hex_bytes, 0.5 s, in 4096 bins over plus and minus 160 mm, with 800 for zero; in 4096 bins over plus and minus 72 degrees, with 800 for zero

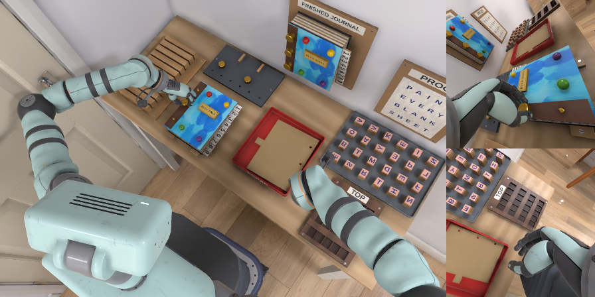R 74 867 227, -38 71 59, 39 71 -59, 20, tips 13 23 104, 20 56 105, 5 56 105. L -245 965 543, -2 100 0, -100 -2 -2, 15, tips 15 -25 104, 20 -52 105, 5 -54 105. Base. Camera 1029, -12 92 36, 99 12 0

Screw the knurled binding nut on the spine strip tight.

8017FD804800800800BF88008008008008008008008008007FB7F88008037F1E7DFF27ED8858438007C88188027BE829800800800
